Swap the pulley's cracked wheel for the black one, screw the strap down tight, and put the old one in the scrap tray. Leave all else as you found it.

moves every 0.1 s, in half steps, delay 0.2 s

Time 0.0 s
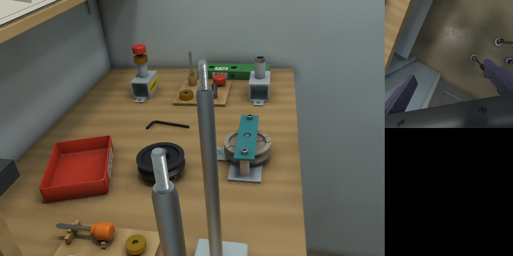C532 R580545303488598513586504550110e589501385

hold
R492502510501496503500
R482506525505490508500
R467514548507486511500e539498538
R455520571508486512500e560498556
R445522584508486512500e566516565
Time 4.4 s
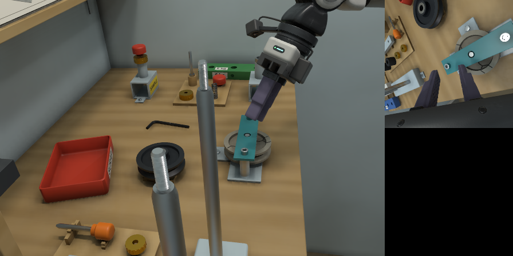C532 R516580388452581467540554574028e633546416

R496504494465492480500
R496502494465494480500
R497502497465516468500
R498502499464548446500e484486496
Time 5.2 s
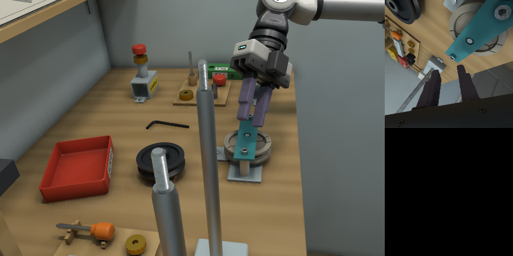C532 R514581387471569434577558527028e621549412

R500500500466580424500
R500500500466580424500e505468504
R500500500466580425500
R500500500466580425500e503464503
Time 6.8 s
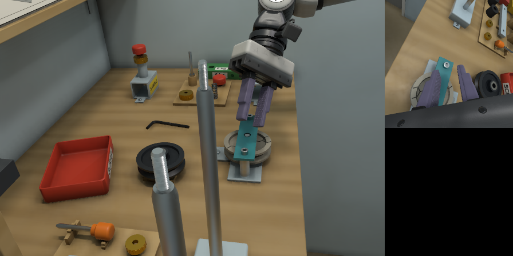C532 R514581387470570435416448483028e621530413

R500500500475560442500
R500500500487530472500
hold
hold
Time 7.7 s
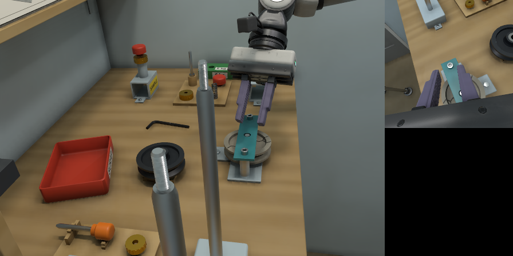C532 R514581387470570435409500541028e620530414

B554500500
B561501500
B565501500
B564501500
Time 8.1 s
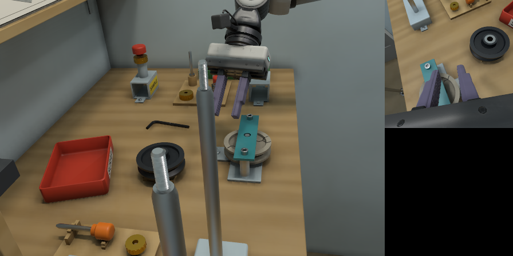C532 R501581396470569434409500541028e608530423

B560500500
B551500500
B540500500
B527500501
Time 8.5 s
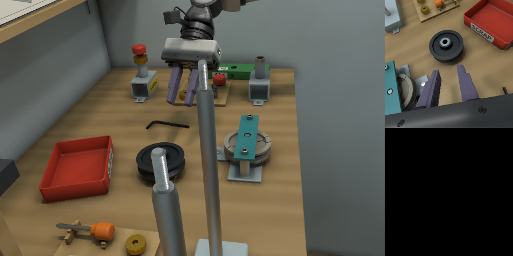C532 R480582411470569434409500541028e587530438

hold
hold
hold
hold
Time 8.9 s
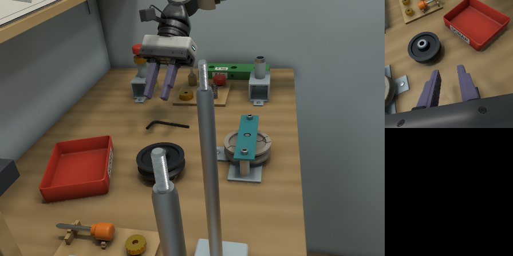C532 R469582419471569434409500541028e576530445

hold
hold
hold
hold
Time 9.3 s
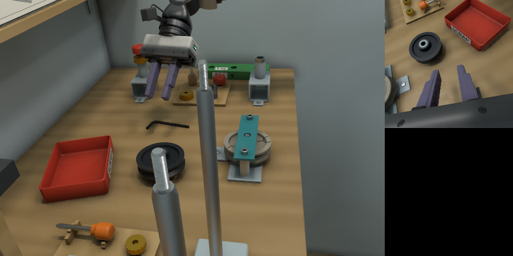C532 R470581418470569434409500541028e577530445

hold
R489502517
R476506536
R463524554
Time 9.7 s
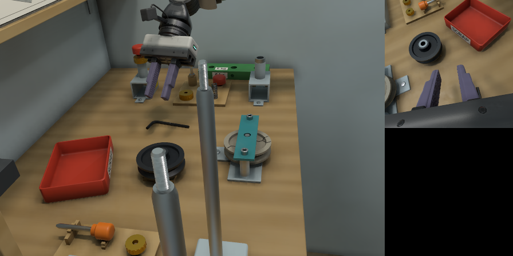C532 R470581418470569434409500541028e577530445

R456542561
R465558549
R481562527e462530477
R492548510
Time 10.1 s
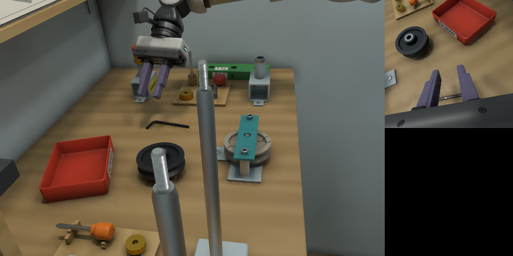C532 R464586428471569434409500541028e567535441

R498526506
R499510502
hold
R500500500
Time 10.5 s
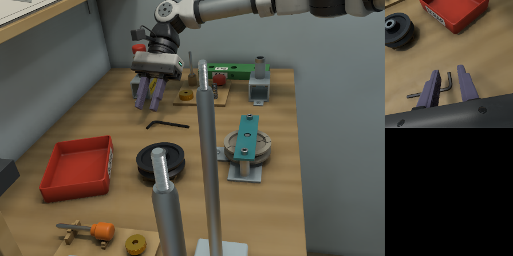C532 R461595432471569434409500541028e562540437

hold
R501502498
R501508496
R503516492
R503526492
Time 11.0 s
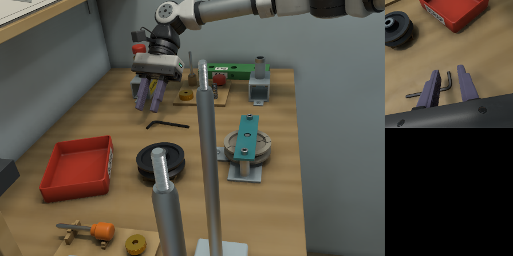C532 R461596431470569434409500541028e562541438

R502532494
R501534496
R501530498
R500518500
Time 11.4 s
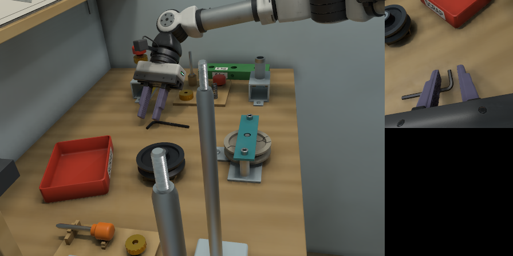C532 R462601430470569434409500541028e562543438

hold
hold
R500502500500498500472
hold
hold
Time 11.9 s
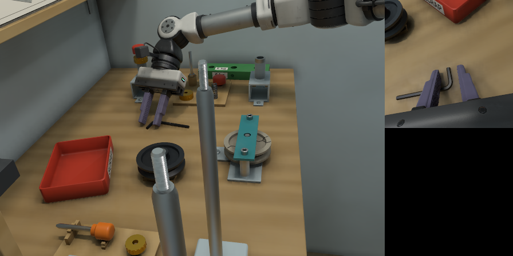C532 R462604430470569434409500541028e562545437

hold
hold
hold
hold
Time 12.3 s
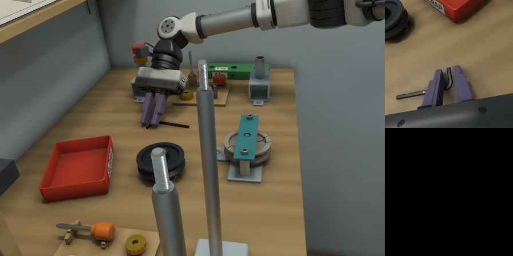C532 R462604430471569434409500541011e562546437

hold
hold
R500492500
R500480500
R500458500
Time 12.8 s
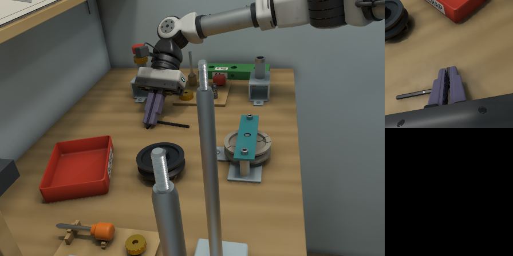C532 R462604430471569434408500540006e562546437

R500448500e508466507
R500462500
hold
R500500500
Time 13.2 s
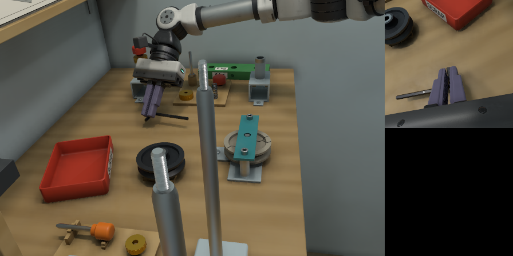C532 R462597430471569434409500540006e563542438

hold
R500496500
R501478498
R504456495
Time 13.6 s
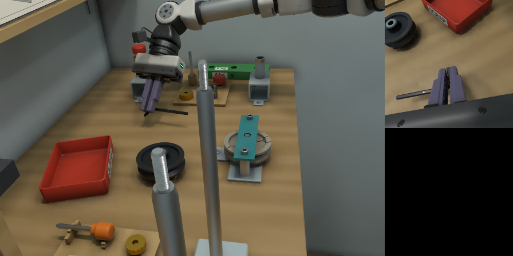C532 R462595430471569434408500540006e563540438

R516436480
R528426459502500501500
R541438442509502510500
R548454433518504520500e601438538
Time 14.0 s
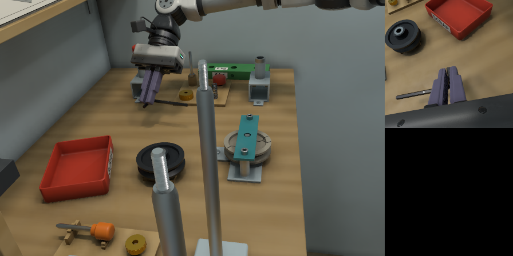C532 R463588428471569434409500540006e566536440

R556458429524506526500
R559452426528506528500
R559458428529506526500
R555472433531504524500e567408491
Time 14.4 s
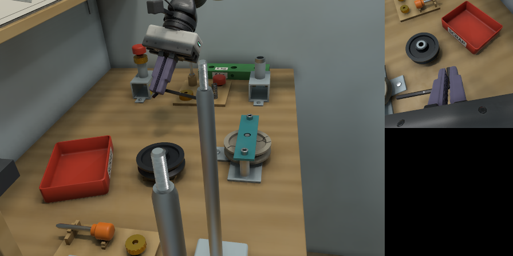C532 R472577416461573444411485542006e585524447

R539488453538478531500e548442492
R519496477549442540500e526502503
R503500497558418545500e510548512
R499502502562412546500
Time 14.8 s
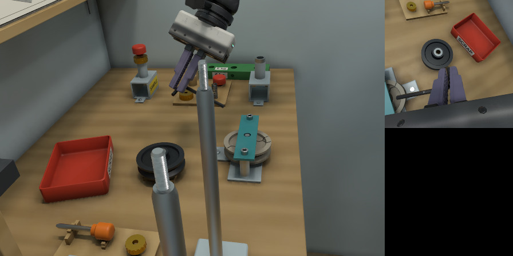C532 R483571403447575461416458533006e600507447

R498500499562414546500
R498498499562414546500e499548508
R500500500564414547500
R500502500564414547500e499540504
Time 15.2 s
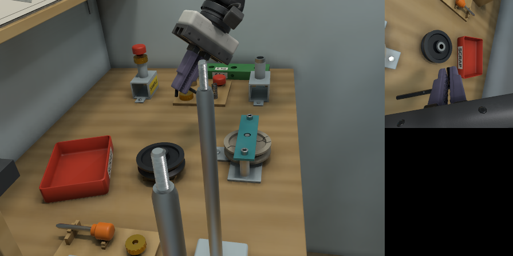C532 R483571402446574460436433462006e602519449

R500502500564414547500
R500500500562414544500e497532501
R508498490556440538500
R520498475545476527500
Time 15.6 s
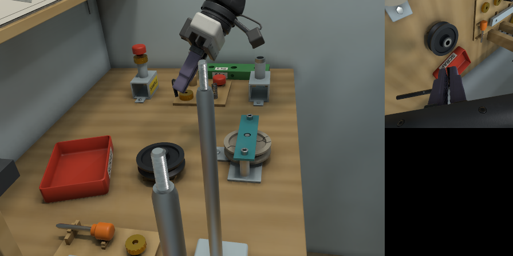C532 R483571402446574461496451413006e602527450

R529496468538498525500
R529498468535504521500
R519498477524504515500
R508498490511502506500
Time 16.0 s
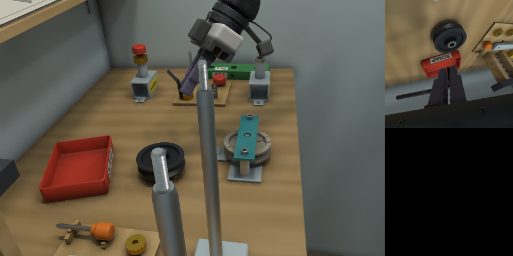C532 R486570398439574473527487405006e605524450

hold
hold
hold
B494499500
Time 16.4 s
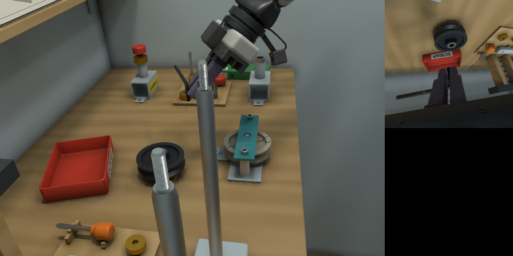C532 R489570396434572482526499403006e607520450

B480498500
R503498499 B464497500
B452496500
B448496500
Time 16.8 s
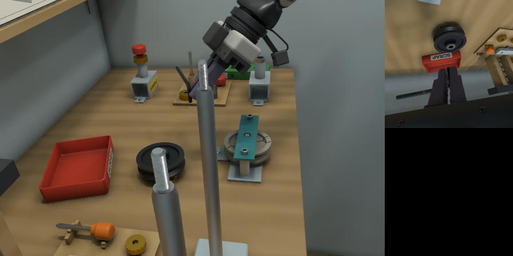C532 R491571395434573481526499403006e609520448

R500500500502500501500 B453496500
B466497500
B484499500
hold
